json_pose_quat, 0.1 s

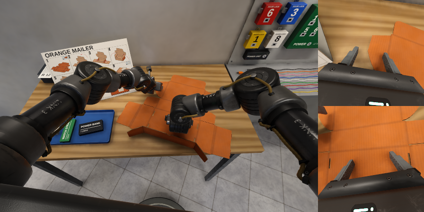R 565 -40 18, 61 -5 -79, -8 -100 0, 103. L 775 113 30, 66 -10 -74, -13 -99 2, 71. Base. Head 7 53. Camera 121 11 697, 60 7 -79, 12 -99 0
{"right": {"position": [0.565, -0.040, 0.018], "rotation": [0.012, 0.945, -0.037, 0.324], "gripper": 0.103}, "left": {"position": [0.775, 0.113, 0.030], "rotation": [0.034, 0.931, -0.056, 0.358], "gripper": 0.071}, "base": [0.000, 0.000, 0.000], "head": [0.122, 0.918]}

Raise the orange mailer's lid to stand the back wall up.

{"right": {"position": [0.564, -0.044, 0.010], "rotation": [0.012, 0.948, -0.045, 0.316], "gripper": 0.104}, "left": {"position": [0.779, 0.111, 0.022], "rotation": [0.012, 0.928, -0.102, 0.358]}}
